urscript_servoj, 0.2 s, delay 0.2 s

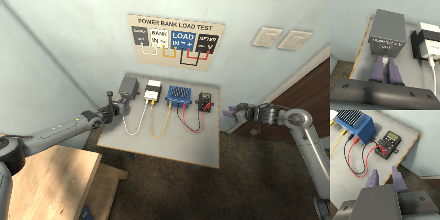R joints 19 48 -13 93 -64 -21 54, 566 -333 152, 51 36 -78, 57 -82 -1, 36. L joints 65 42 -108 75 1 -23 -83, 682 258 62, 77 -16 -61, -19 -98 0, 15. Torso joints 576. Base. Head 0 62. Camera 224 0 808, 47 0 -88, 0 -100 0
servoj([0.3281, 0.8335, -0.2253, 1.6274, -1.1139, -0.3706, 0.9508]) # right
rq_move(158) # right
servoj([1.1419, 0.7272, -1.8870, 1.3057, 0.0098, -0.3950, -1.4568]) # left
rq_move(215) # left
set_torso([0.576])
set_base([0.000, 0.000, 0.0000])
set_head([0.0017, 1.0838])

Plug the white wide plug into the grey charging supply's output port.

servoj([1.1377, 0.6899, -1.8732, 1.2464, -0.0069, -0.3860, -1.4404]) # left
rq_move(255) # left
set_base([0.000, 0.000, 0.0001])
